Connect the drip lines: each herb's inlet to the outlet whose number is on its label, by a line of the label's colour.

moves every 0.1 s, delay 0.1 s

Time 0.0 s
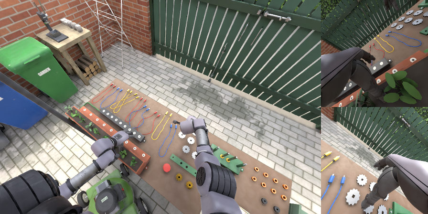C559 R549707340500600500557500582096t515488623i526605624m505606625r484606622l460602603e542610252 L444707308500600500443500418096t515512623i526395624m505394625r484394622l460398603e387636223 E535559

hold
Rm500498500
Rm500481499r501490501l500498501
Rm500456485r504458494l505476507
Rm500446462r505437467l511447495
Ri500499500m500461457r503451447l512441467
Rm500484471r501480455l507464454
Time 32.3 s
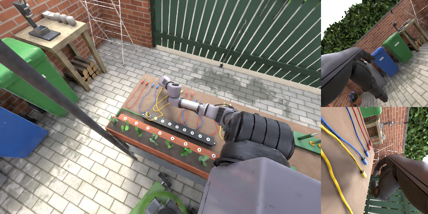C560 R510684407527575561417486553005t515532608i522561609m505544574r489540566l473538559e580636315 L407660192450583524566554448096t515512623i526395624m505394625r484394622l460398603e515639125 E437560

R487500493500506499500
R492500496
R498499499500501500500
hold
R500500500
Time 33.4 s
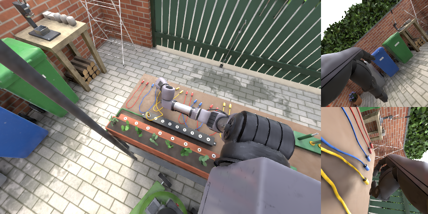C560 R505685404532574559421487560005t515532608i522561609m505544574r489540566l473538559e571641311 L407660192450583524566554448096t515512623i526395624m505394625r484394622l460398603e515639125 E437560

R498519501t501505498i500496498m500500498r500500498l500500499
R499512501t500502500i500498500m500499500r500500501l500500501
R500507501t500503501i500496501m500500501r500500501l500500501
Ri500497501m500500501
Rt500503501i500496501
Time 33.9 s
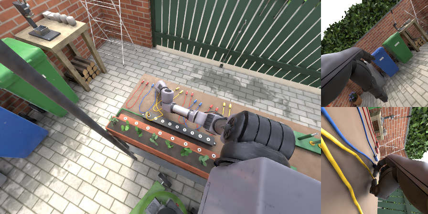C560 R504693405532574559421486560000t516537608i522556609m505543574r489540566l473538560e567643309 L407660192450583524566554448096t515512623i526395624m505394625r484394622l460398603e515639125 E437560

R500502499500500500500t500504500i500496500
Rt500501499i500499499
Rt501506497i500495497m500500498r500500498l500500498
R501500499t501510495i499491495m500500497r500500497
R500492497t501511494i499490494m500500497r500500497l500500497
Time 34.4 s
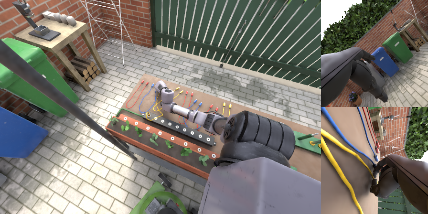C560 R504694405531574559421486560000t515538609i522554609m505544573r489540565l473538559e567643309 L407660192450583524566554448096t515512623i526395624m505394625r484394622l460398603e515639125 E437560

R498481494499500500500t502509495i500491495m500500497r500500497
R491466484495500503500t502505498i499494497m500500497r500500497l500500498
R484456472488500505500t502503499i500496498m500500497r500500497l500500498
R477454459482500508500m500500497r500500497l500500498
R474458451477500509500t502504498i500495497m500500497r500501498l500501498
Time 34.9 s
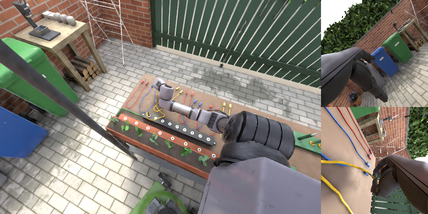C560 R499679395527582550422489561000t514540608i521553610m505544568r489540560l473538555e572642311 L407660192450583524566554448096t515512623i526395624m505394625r484394622l460398603e515639125 E437560

R472464448474500510500
R471466447472500511500m500501500r500501500
R470469444470501513500m500500501r500501501
R470473445468501513500m500500502r500500502l500500501
R471477445467500514500
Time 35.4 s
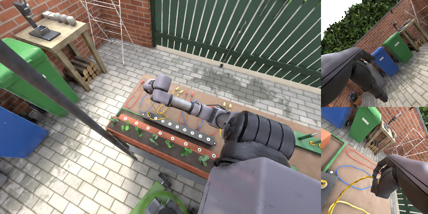C560 R484662366508599506423502564000t514540608i521553610m505544567r488541559l473539554e571639316 L407660192450583524566554448096t515512623i526395624m505394625r484394622l460398603e515639125 E437560

R473481450468500514500
R475486453467501513500m500500501
R476490455466501514500
R478496460467501514500
R481504464468501514500
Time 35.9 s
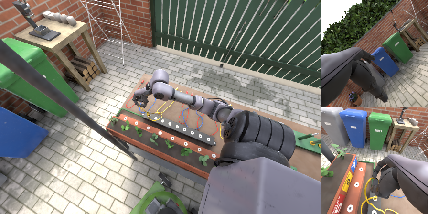C560 R470654338485586451420519558000t514540608i521553610m505544568r488541560l473539555e571634323 L407660192450583524566554448096t515512623i526395624m505394625r484394622l460398603e515639125 E437560

R485514470469501514500
R488524476471501513500
R492531486480501509500
R495533493489501505500
R498523498
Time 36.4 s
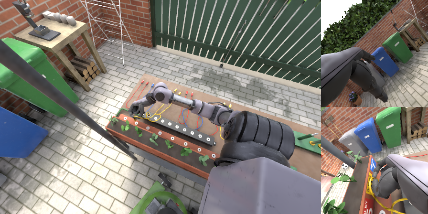C560 R463663324471551419416527547000t514540608i521553610m505544569r488541560l473539555e573637318 L407660192450583524566554448096t515512623i526395624m505394625r484394622l460398603e515639125 E437560

R500512501
hold
Rm500500499
R500500500m500500498r500501499l500500499
Rr500501498
Rm500500498l500501498
hold
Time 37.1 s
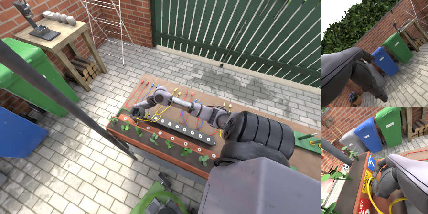C560 R463668324470550419416527547000t514540608i521553610m505544567r488542559l473539554e572639315 L407660192450583524566554448096t515512623i526395624m505394625r484394622l460398603e515639125 E437560

R500501500r500500499
R500502499501500498500
R499504499502500496500m500500499
R499505499502500497500
R500506500
R501507500
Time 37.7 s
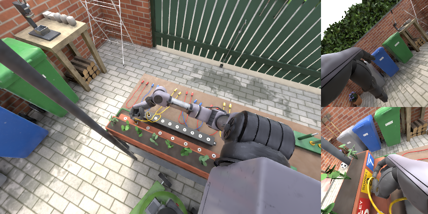C560 R462669324472553420417529548000t514540608i521553610m505544565r488542558l472539553e570640314 L407660191450583524566554448096t515512623i526395624m505394625r484394622l460398603e515639125 E437560

R501508500
R500509499
R501511498m500500501r500500501
R502512497l500500501
R502511498t502506498i500495497
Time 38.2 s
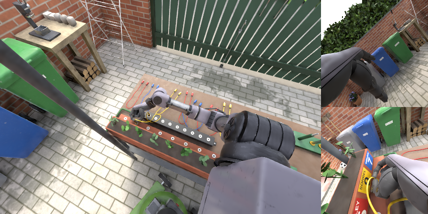C560 R462672324472553420417529548000t514539608i521553609m505544565r488542558l472539553e570641312 L407660192450583524566554448096t515512623i526395624m505394625r484394622l460398603e516640125 E437560

R503510498i500495497
R503508498t502508498i500494497
R502502500t501509498
R501498501t501509497i499493496m500500499r500500499l500500499
R501497500
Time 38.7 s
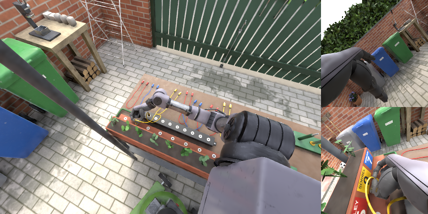C560 R462673324472553420417529548000t516538607i521553609m505544566r488542559l472540553e570642312 L407660192450583524566554448096t515512623i526395624m505394625r484394622l460398603e516640125 E437560

Rt501510496i499491495m500501499r500500498
Rt502509496m500501499r500501498l500500499
Rt501505498i499494497m500501498l500501498
Rt501504498i499496497l500501499
R500501501t501501499i500498498m500499502r500499502l500500501
Rt501496500i500503499m500500506r500499505l500499504
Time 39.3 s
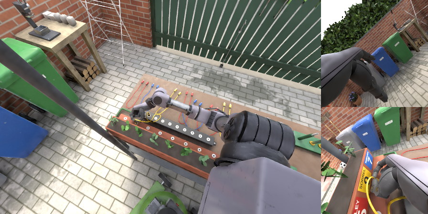C560 R463672324472553420417529548000t515540608i521553610m505545563r488543556l472540551e570641312 L407660192450583524566554448096t515512623i526395624m505394625r484394622l460398603e515639125 E437560

Rt501493501i501507500m500498508r500497507l501497506
R501498502i501507500m500499508r500498507l501498506
R502491506t500496500r500499505l500499504
R505484512502500499500i500501500l500500502
R511478527511499496500
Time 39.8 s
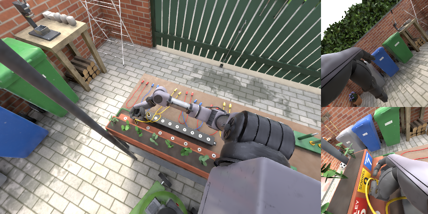C560 R463670326472553420417529548005t516532608i522561609m505543574r489540566l473538559e570640314 L407660191450583524566554448096t515512623i526395624m505394625r484394622l460398603e515639125 E437560

R516477541521498493500
R519482550528497490500
R519490551531497489500
R519497550532498489500
R519502549532498489500
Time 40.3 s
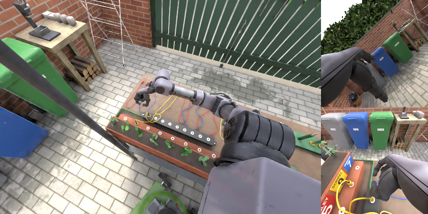C560 R472663350485585450419519555005t516532608i522560609m505543574r489540566l473538559e574629327 L407660192450583524566554448096t515512623i526395624m505394625r484394622l460398603e515639125 E437560

R519506549533497488500
R518509548532497488500
R518512548533497488500
R518515546533497488500
R518519546534497488500
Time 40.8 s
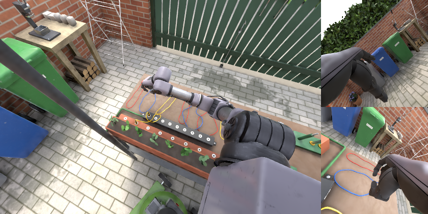C560 R483667378506600506418502558005t516532608i522560609m505543574r489540566l473538559e572632325 L407660192450583524566554448096t515512623i526395624m505394625r484394622l460398603e515639125 E437560

R517521544533498489500
R516525541531498489500
R514527535528498489500
R511528526522498492500
R506525516514498495500
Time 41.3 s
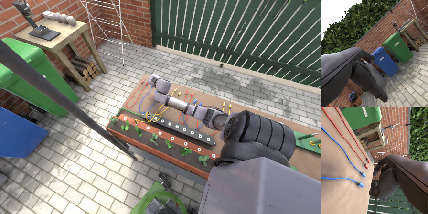C560 R492677402523580556415488552005t516532608i522560609m505543574r489540566l473538559e567640315 L407660192450583524566554448096t515512623i526395624m505394625r484394622l460398603e515639125 E437560

R503519508
R501512503
hold
hold
hold
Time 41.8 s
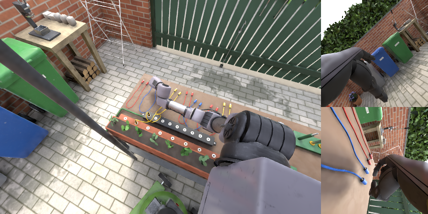C560 R493683405524574562414486549005t516532608i522560609m505543574r489540566l473538559e564643312 L407660192450583524566554448096t515512623i526395624m505394625r484394622l460398603e515639125 E437560

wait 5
R500511499
R499521499t500502500i500499500
R499524498t500503499i500498499
R499519499t500502500i500499500
R500513500t500504500i500496500
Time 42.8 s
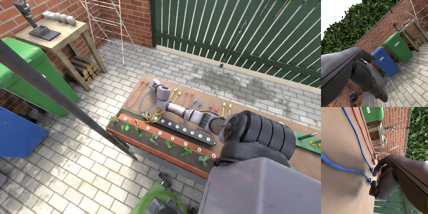C560 R493690405524575562414486549003t516533608i522560609m505543574r489540566l473538559e561644310 L407660191450583524566554448096t515512623i526395624m505394625r484394622l460398603e515639125 E437560

R500507500i500496501
Rt500503500i500495500
R501501500t500503500i500495500
Rt500503500i500495500
Rt500501499i500498499
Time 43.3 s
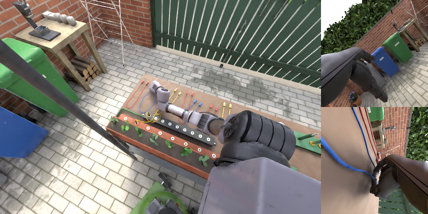C560 R493694405524574562414486549000t515537608i522554610m505543574r489540566l473538559e560644309 L407660192450583524566554448096t515512623i526395624m505394625r484394622l460398603e515639125 E437560

R501500500t501506497i500494496m500500498r500500498l500500498
R501493499500499499500t501510495i499490494m500500497r500500497
R501482496499498499500t501509496i499491495m500500497r500500497l500500497
R501472491494497499500t502506498i500494497m500500497r500500497
R501466483488496498500t502504498i500495497m500500497r500500497l500500498
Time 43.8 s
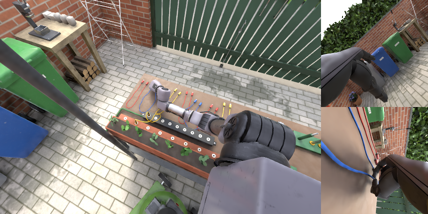C560 R493690404524575562413487548000t514539608i521553610m505543571r489540563l473538557e562644310 L407660191450583524566554448096t515512623i526395624m505394625r484394622l460398603e515639125 E437560

R501466476482495498500t502505498m500500497r500500497l500500498
R502468469477494498500t502506497i499494496m500500497r500500497l500500498
R503471464473495498500t502507497i499493496m500500497r500501497l500501498
R504473461471495498500t502508496i499492495m500500497l500501498
R505477460470497499500t502509496i499491494m500500497r500501498l500501498
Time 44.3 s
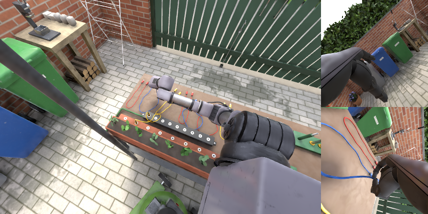C560 R494674390521591537409505542000t514539608i521553610m505544566r489540558l473538554e574635320 L407660191450583524566554448096t515512623i526395624m505394625r484394622l460398603e515639125 E437560

R505478458469498499500t503510495i499490493m500501498r500501498
R506481459469500499500r500501499l500501499
R506483459469501499500m500501499r500502499
R507486458468502500500l500501499
R507489459467504501500
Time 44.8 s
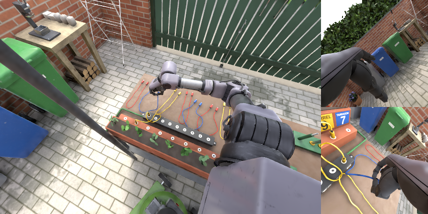C560 R497664366523597487408526530000t514539608i521553610m505545563r488542556l472539551e585612337 L407660192450583524566554448096t515512623i526395624m505394625r484394622l460398603e515639125 E437560

R508492460468506503500
R508495461468507504500
R509501463469508506500
R508507466470509508500
R509517470472510510500
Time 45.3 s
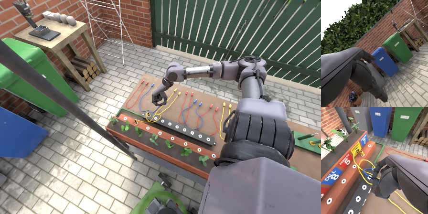C560 R501661343515576436409535521000t514539608i521553610m505545563r488543555l472540551e590589345 L407660192450583524566554448096t515512623i526395624m505394625r484394622l460398603e515639125 E437560

R508526474475511511500
R507531483484509509500
R505532491493506505500t502508496i499492495
R502522498499502502500t503509495i499491494
R500512501t502508496i499492495
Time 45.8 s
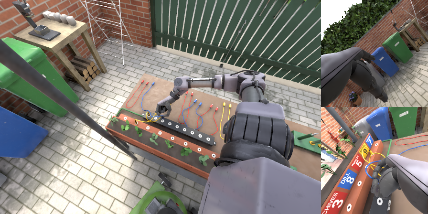C560 R504672331493549413407528523000t514539608i521553610m505545563r488543555l472540551e594603337 L407660191450583524566554448096t515512623i526395624m505394625r484394622l460398603e515639125 E437560

R500504501501500500500t502505498i499494497
Rt502504498i500495497
Rr500499501
Rm500500501
Rl500500501
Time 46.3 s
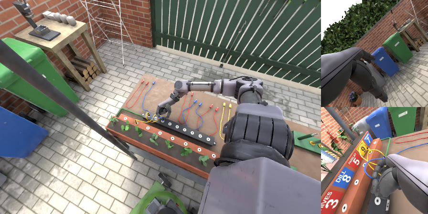C560 R504675331493550414407528524000t514538608i521553610m505545563r488543556l472540551e594607335 L407660192450583524566554448096t515512623i526395624m505394625r484394622l460398603e515639125 E437560

hold
hold
hold
hold
R500503501498500500500
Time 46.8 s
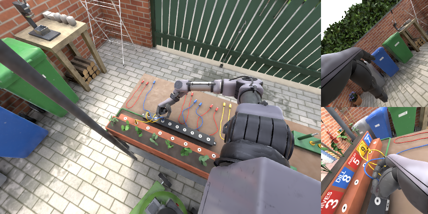C560 R504675331493550414407528524000t514538608i521553610m505545564r488542556l472540552e595607335 L407660192450583524566554448096t515512623i526395624m505394625r484394622l460398603e515639125 E437560

R499505501497500501500
R499506500
R500506499
R501507500
R500507500
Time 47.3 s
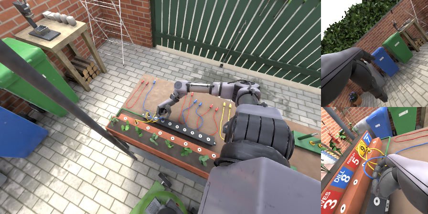C560 R504678331492547412407527523000t514538608i521553610m505545564r488542556l472540552e593612333 L407660191450583524566554448096t515512623i526395624m505394625r484394622l460398603e515639125 E437560

R500508499
R500509499t502506498i500494497
R501510498t501508497i499493496m500500499l500500499
R501509498t501509497
R502508498t501510497i500491495
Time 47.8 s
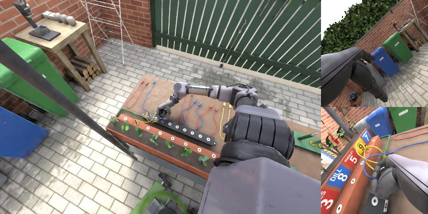C560 R504681331492547412407527523000t516537608i521553610m505545563r488542556l472540551e592615330 L407660192450583524566554448096t515512623i526395624m505394625r484394622l460398603e515640125 E437560

R502506497t500511496i499491494r500501499
R501501499i499490494
R501497500
R500496500
hold
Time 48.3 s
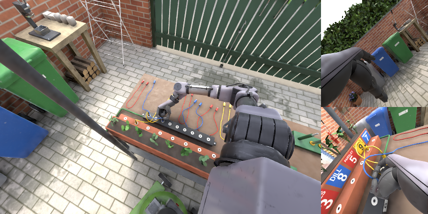C560 R504680331492548413407527523000t515538608i521553610m505545563r488543555l472540551e593615331 L407660191450583524566554448096t515512623i526395624m505394625r484394622l460398603e515639125 E437560

Rt502507497i499493496
R500499500t502508496i499492495
Rt502509496i499491494
R500500500t502505497i500495496m500499502r500499502l500500502
Rt501498499i500502498m500499506r500499505l501498505
R500500501t502494500i501507499m500498508r500497507l500499506
R501498503t502493500i501508500m500499508r500499506l500499505
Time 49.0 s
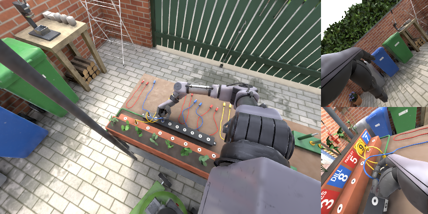C560 R504680331492547412407528523000t514538608i521553609m505544565r488542558l473539553e593614331 L407660191450583524566554448096t515512623i526395624m505394625r484394622l460398603e515639125 E437560

R501492506t501495501m500500506r500499505l500499504
R501484511502500499500i500502501r500499504
R500477527511500498500t499500500
R497473543522500497500
R494478551529499496500
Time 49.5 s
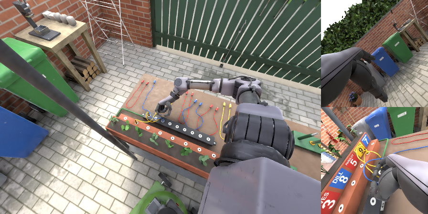C560 R504674337493553416407527525006t516532608i522561610m505543574r489540566l473537559e593605337 L407660191450583524566554448096t515512623i526395624m505394625r484394622l460398603e515639125 E437560

R491485550531498496500
R490492547531498497500
R490496545529499497500
R490499543528500497500
R490501541528500497500
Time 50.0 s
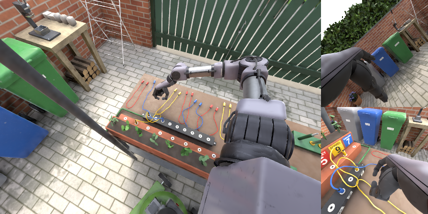C560 R500668364500589454408517534005t515532608i522561610m505543574r489540566l473537559e591590344 L407660192450583524566554448096t515512623i526395624m505394625r484394622l460398603e515639125 E437560

R489503540529499497500
R489505543530499496500
R488508545531500496500
R488511545532500496500
R488514545534499496500
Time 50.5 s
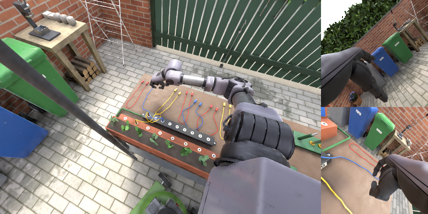C560 R495669386505600499408505538005t515532608i522561610m505543574r489540566l473537559e585614336 L407660192450583524566554448096t515512623i526395624m505394625r484394622l460398603e515639125 E437560

R487517544534499496500
R488520540532499496500
R489522533528500496500
R492524524521500496500
R493522515513499498500
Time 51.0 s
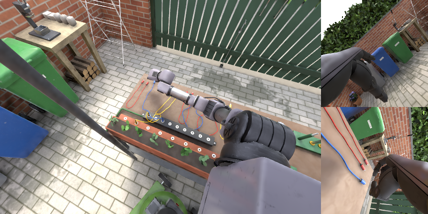C560 R489677413511582556407488535005t515532608i522561610m505543574r489540566l473537559e565635323 L407660192450583524566554448096t515512623i526395624m505394625r484394622l460398603e515640125 E437560

R496516507
R498511502502500500500
R500506500
hold
hold
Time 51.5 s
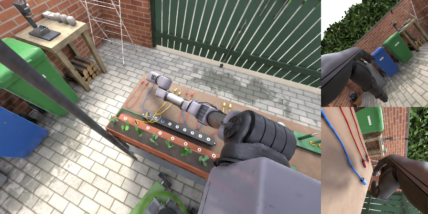C560 R487684418512575566407486533005t515532608i522561610m505543574r489540566l473537559e558639319 L407660191450583524566554448096t515512623i526395624m505394625r484394622l460398603e515639125 E437560

hold
hold
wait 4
R499510500
R499520499t501502500i500498499
R499523498r500500499
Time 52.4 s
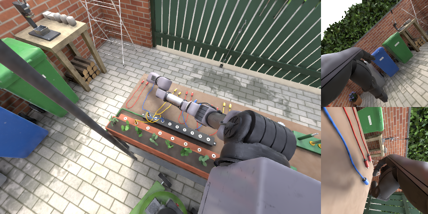C560 R487687417512575565407486533005t515532608i522561610m505543574r489540566l473537559e557639319 L407660192450583524566554448096t515512623i526395624m505394625r484394622l460398603e515639125 E437560

R500519499t501505499i500495498m500500497r500500498l500500498
R500513500t500502500i500498500m500501500r500501500l500500501
R500507501t500503501i500496501m500500501r500500501l500500501
Ri500497501
Rt500503500i500496500
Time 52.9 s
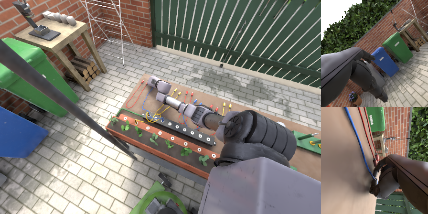C560 R487694417512575566407486533000t516537608i522555609m505543574r489540566l473537560e552640317 L407660192450583524566554448096t515512623i526395624m505394625r484394622l460398603e515639125 E437560

R501501499500500499500t500499499i500498500
Rt500503498i500497498m500500499r500500499l500500499
Rt501508496i500493496m500500497r500500497l500500497
R500500500t501511495i499491495
R499491498t501509496i499492496m500500497r500500497l500500497
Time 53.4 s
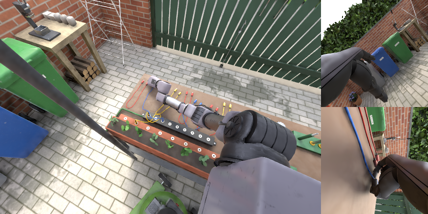C560 R487694417512574566407487533000t515538608i521554609m505543572r489540564l473537558e552640317 L407660192450583524566554448096t515512623i526395624m505394625r484394622l460398603e515639125 E437560

R497480494t502510496i499491495m500500497r500500497
R490466483494501502500t502506497i499494496m500500497r500500497l500500498
R483457470487502504500t502504499i500496498m500500497r500500497l500500498
R476455457481503505500m500500497r500501497l500500498
R472459449477503506500t502505498i500494497m500500497r500501497l500501498
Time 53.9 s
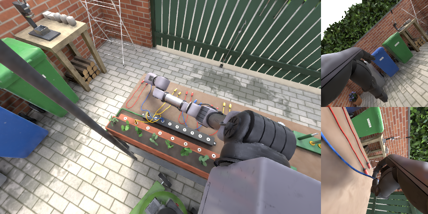C560 R482679407511582556408487536000t514539608i521553610m505543568r489540560l473537554e558640318 L407660192450583524566554448096t515512623i526395624m505394625r484394622l460398603e515639125 E437560

R470464446474503507500t502507497i499493496m500500497l500501498
R468465443471504508500t502508496i499492495m500500497r500501498
R469470443469504508500t502509496i499491495m500501498l500501499
R468473442467504508500t502510495i499490494r500501499l500501499
R469477443466505508500m500501499r500501499l500501499
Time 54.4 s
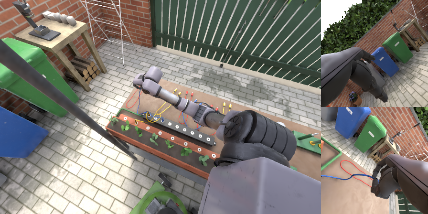C560 R466662377501599510412496547000t514539608i521553610m505544563r488542556l473539552e554639319 L407660192450583524566554448096t515512623i526395624m505394625r484394622l460398603e515640125 E437560

R471480446465505508500l500501499
R472485448464505509500t503510495
R474490451465505509500
R477497457466505509500
R480503462466505509500
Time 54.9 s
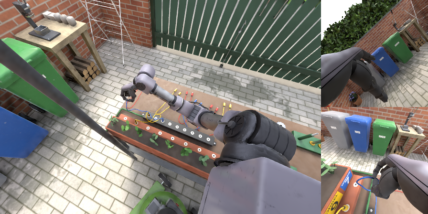C560 R452654347485587453415513552000t514539608i521553610m505545563r488543555l472540551e546639319 L407660192450583524566554448096t515512623i526395624m505394625r484394622l460398603e515640125 E437560

R483514468466505509500
R487523475469505509500
R492531484478504506500
R496532493489502503500
R498524498
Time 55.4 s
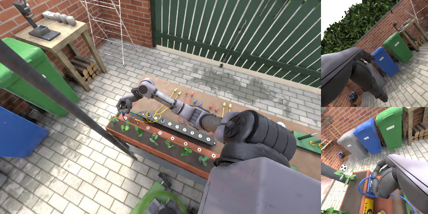C560 R444663332471552419416527547000t514539608i521553610m505545563r488543555l472540551e548641315 L407660191450583524566554448096t515512623i526395624m505394625r484394622l460398603e515639125 E437560

R499513500
R500505500500501500500t502509496i499492495
Rt502506498i500494497
Rt502504498i500495497
Rt502505498r500500501
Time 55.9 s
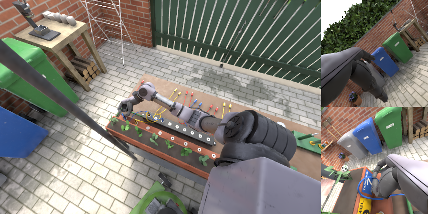C560 R444668332470550419416528547000t514539608i521553610m505545563r488543555l472540551e547643313 L407660191450583524566554448096t515512623i526395624m505394625r484394622l460398603e515639125 E437560

Rm500500501
R500502500503500498500l500500501
R500503500505500497500
R499504500
R499505500501500499500
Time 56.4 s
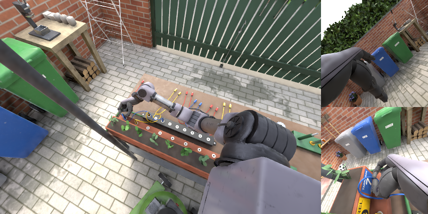C560 R444669332472554421417528549000t514539608i521553610m505545564r488543556l472540552e547643312 L407660191450583524566554448096t515512623i526395624m505394625r484394622l460398603e515639125 E437560

R500507500
R501508499
R501509499
R502511498t502507497i500494496
R502512498t502508497i500493496m500500499l500500499
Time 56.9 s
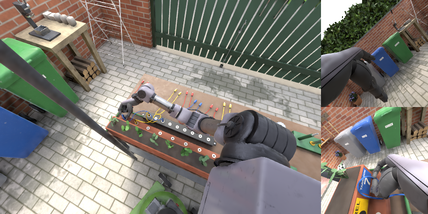C560 R444672332472554421417528549000t515538608i521553610m505545564r488543556l472540552e546644311 L407660192450583524566554448096t515512623i526395624m505394625r484394622l460398603e515640125 E437560

R503513497t501509496i499491495
R503511497500500499500t500510496i499490494r500500499
Rt500512495i499489493
R502501499t500512496
R501497501
